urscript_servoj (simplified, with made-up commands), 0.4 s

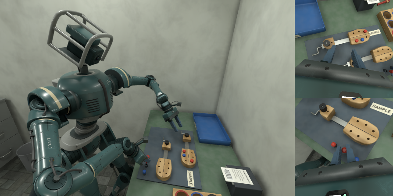R joints 70 33 -105 120 -145 46 45, 371 24 64, 30 55 -78, 88 -48 0, 17. L joints 43 73 -60 127 -137 59 49, 460 281 137, 60 -10 -79, -18 -98 -1, 50. Torso joints 406. Base. Camera 645 -484 678, -43 81 -40, 88 47 0
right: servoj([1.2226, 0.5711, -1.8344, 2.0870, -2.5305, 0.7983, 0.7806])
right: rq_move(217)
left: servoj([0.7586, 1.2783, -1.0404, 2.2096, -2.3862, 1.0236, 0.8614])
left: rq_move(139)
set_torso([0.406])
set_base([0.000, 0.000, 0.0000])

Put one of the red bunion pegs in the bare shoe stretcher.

right: servoj([1.2951, 0.5325, -1.7463, 1.9883, -2.4387, 0.9021, 0.9081])
right: rq_move(255)
left: servoj([0.7570, 1.2780, -1.0413, 2.2085, -2.3884, 1.0218, 0.8620])
